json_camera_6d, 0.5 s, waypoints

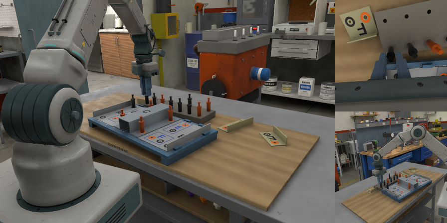R -84 -77 1109, 5 94 34, 69 22 -69, 17. Camera 1254, -5 -94 -35
{"arm": {"position": [-0.084, -0.077, 1.109], "rotation": [0.721, -0.269, 0.639, 0.692, 0.219, -0.688], "gripper": 0.017}}

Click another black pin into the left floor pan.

{"arm": {"position": [-0.085, -0.099, 1.101], "rotation": [0.721, -0.269, 0.639, 0.692, 0.219, -0.688], "gripper": 0.000}}
